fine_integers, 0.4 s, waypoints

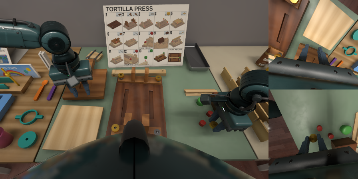R 306 -287 61, 0 -1 -100, 100 2 0, 27. L 398 190 127, -2 0 -100, -25 97 0, 32. Base. Head 0 51. Camera 106 0 504, 63 0 -78, 0 -100 0
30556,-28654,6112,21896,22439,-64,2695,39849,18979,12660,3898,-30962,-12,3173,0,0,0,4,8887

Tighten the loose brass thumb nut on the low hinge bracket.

30157,-23321,6975,13072,28529,-103,36,46651,13109,10989,14060,-27944,-56,3173,-1,-10,-1,5,8884
